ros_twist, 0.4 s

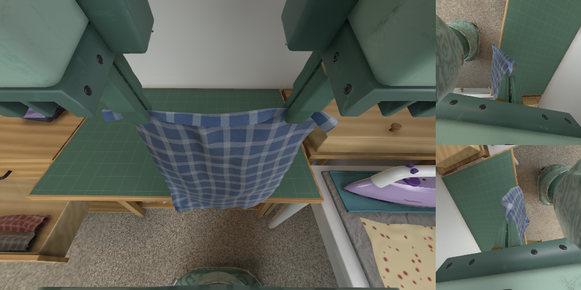R 311 -83 1175, 29 1 -96, -96 0 -29, 2. L 311 86 1173, 28 0 -96, 96 0 28, 2. Base. Head 0 52. Camera 175 0 1284, 62 0 -78, 0 -100 0

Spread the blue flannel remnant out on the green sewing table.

right_twist: {linear: {x: 0.002, y: 0.000, z: -0.107}, angular: {x: 0.00, y: 0.16, z: 0.00}}
right_gripper: {position: 0.001}
left_twist: {linear: {x: -0.001, y: 0.001, z: -0.108}, angular: {x: 0.00, y: 0.17, z: 0.00}}
left_gripper: {position: 0.002}
cmd_vel: {linear: {x: 0.000, y: 0.000}, angular: {z: 0.000}}
head: {pan: 0.00, tilt: 0.00}
